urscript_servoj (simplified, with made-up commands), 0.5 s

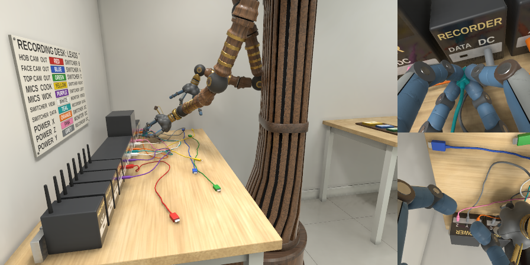R joints -21 -24 32 129 16 -84 -64, 474 -348 189, 42 3 -91, 45 86 24, 32, tips 0 -26 163, 146 0 158, 0 26 163, -146 0 157. L joints -35 23 -24 48 -58 -62 -142, 703 -128 55, 85 22 -49, 44 -79 42, 13, tips 0 16 178, 14 0 177, -1 -16 178, -13 1 176. Torso joints 601. Base. Camera 256 1334 436, 7 -97 -25, -100 -6 -3
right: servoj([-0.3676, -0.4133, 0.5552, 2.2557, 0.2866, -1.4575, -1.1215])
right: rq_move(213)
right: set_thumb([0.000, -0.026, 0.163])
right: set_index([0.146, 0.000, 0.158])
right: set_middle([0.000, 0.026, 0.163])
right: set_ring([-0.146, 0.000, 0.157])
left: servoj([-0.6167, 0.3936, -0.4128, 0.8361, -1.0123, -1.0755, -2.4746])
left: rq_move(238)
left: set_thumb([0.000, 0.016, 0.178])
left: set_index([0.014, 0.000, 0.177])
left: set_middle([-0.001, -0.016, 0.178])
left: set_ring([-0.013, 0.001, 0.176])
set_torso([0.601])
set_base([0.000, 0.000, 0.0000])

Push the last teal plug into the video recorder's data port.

right: servoj([-0.3788, -0.2261, 0.6141, 2.1063, 0.5740, -1.5546, -1.2395])
right: rq_move(216)
right: set_thumb([0.000, -0.025, 0.163])
right: set_index([0.146, 0.000, 0.157])
right: set_middle([0.000, 0.025, 0.163])
right: set_ring([-0.148, 0.000, 0.157])
left: servoj([-0.4860, 0.1991, -0.4148, 1.1338, -1.1237, -0.9096, -2.4441])
left: rq_move(255)
left: set_thumb([0.000, 0.012, 0.176])
left: set_index([0.007, 0.000, 0.174])
left: set_middle([0.000, -0.009, 0.174])
left: set_ring([-0.009, 0.000, 0.174])
set_base([0.000, 0.000, -0.0002])
